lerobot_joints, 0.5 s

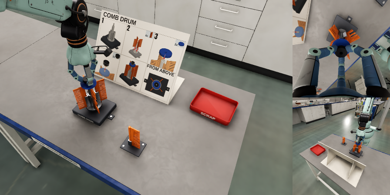R joints -19 28 90 -3 55 -167, 500 176 177, 0 0 -100, -99 -13 0, 23, tips 0 -19 146, 17 11 145, -16 10 145. Torso joints 284. Base. Camera 163 -342 704, 55 41 -73, 60 -80 1
{"j1.pos": -19.3, "j2.pos": 28.1, "j3.pos": 89.7, "j4.pos": -3.1, "j5.pos": 55.4, "j6.pos": -166.7, "grip.pos": 16, "thumb_x.pos": 0.0, "thumb_y.pos": -19.3, "thumb_z.pos": 145.7, "index_x.pos": 16.6, "index_y.pos": 10.9, "index_z.pos": 145.4, "middle_x.pos": -16.2, "middle_y.pos": 10.3, "middle_z.pos": 145.3, "t1.pos": 283.7, "forward.pos": 0.0, "left.pos": 0.0, "turn_left.pos": 0.0}

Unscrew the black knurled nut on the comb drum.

{"j1.pos": -19.3, "j2.pos": 28.0, "j3.pos": 89.8, "j4.pos": -3.0, "j5.pos": 55.3, "j6.pos": -167.0, "grip.pos": 7, "thumb_x.pos": 0.0, "thumb_y.pos": -16.5, "thumb_z.pos": 144.7, "index_x.pos": 12.7, "index_y.pos": 7.7, "index_z.pos": 143.6, "middle_x.pos": -12.6, "middle_y.pos": 7.5, "middle_z.pos": 143.5, "t1.pos": 283.7, "forward.pos": 0.0, "left.pos": 0.0, "turn_left.pos": 0.0}
